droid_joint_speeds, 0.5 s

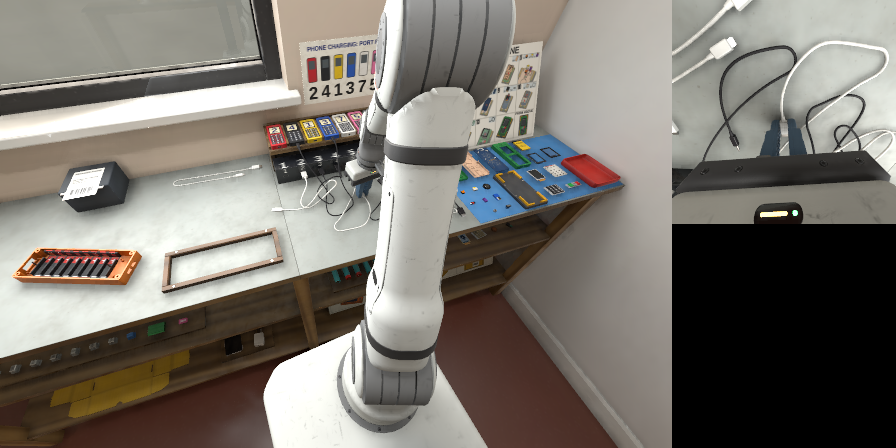R joints 24 18 118 6 37 -33, 496 -177 22, 14 1 -99, -8 100 0, 11. Torso joints 325. Base. Camera -6 120 572, 59 -25 -77, -39 -92 0

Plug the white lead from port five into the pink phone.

[0.12, 0.01, -0.49, -0.06, 0.44, 0.27, 1.00, 0.000, 0.000, 0.000, 0.000]
